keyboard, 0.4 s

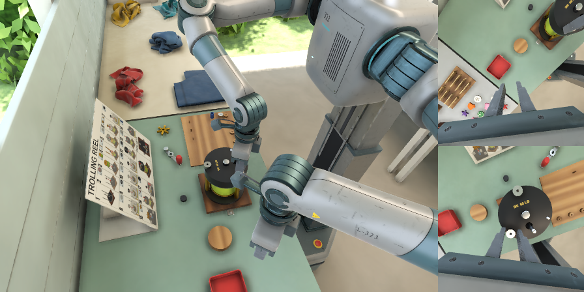R 91 697 519, 0 100 0, 28 0 96, 33. L 121 609 243, 0 100 0, 44 0 90, 31. Base. Camera 874, 2 74 67, 100 -3 0

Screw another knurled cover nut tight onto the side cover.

R> d1 q48
